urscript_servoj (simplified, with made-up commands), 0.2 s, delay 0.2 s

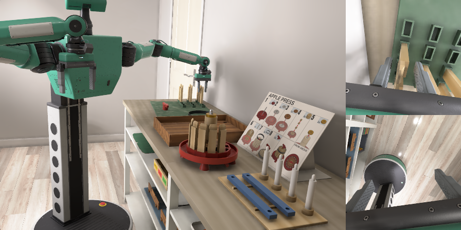R joints 119 67 -101 120 -72 98 -127, 463 -327 322, 0 0 -100, 0 -100 0, 110. L joints 79 112 -98 60 -77 76 -94, 139 934 121, 1 0 -100, -64 -77 -1, 40. Torso joints 690. Base. Camera 1413 -971 530, -61 75 -26, 77 64 5
right: servoj([2.0711, 1.1629, -1.7542, 2.0872, -1.2618, 1.7139, -2.2129])
right: rq_move(0)
left: servoj([1.3853, 1.9579, -1.7100, 1.0422, -1.3383, 1.3294, -1.6468])
left: rq_move(162)
set_torso([0.690])
set_base([0.000, 0.000, 0.0000])

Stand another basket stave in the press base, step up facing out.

left: servoj([1.3860, 1.9538, -1.7159, 1.0370, -1.3348, 1.3272, -1.6535])
left: rq_move(255)
set_base([0.000, 0.000, 0.0001])
